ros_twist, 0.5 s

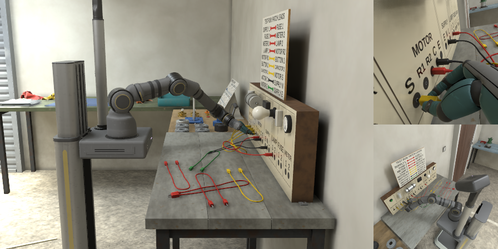R 659 162 79, 85 -5 -53, -6 -100 0, 0, tips 13 31 104, 13 49 105, 4 34 54. Base. Camera 372 -1631 499, -1 98 -21, 100 1 0

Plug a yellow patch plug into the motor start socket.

twist: {linear: {x: 0.018, y: 0.004, z: 0.000}, angular: {x: 0.00, y: 0.00, z: 0.00}}
gripper: {position: 0.000}
thumb: {thumb_x: 0.000, thumb_y: 0.000, thumb_z: 0.000}
index: {index_x: 0.000, index_y: 0.000, index_z: 0.000}
middle: {middle_x: 0.000, middle_y: 0.000, middle_z: 0.000}
cmd_vel: {linear: {x: 0.000, y: 0.000}, angular: {z: 0.000}}
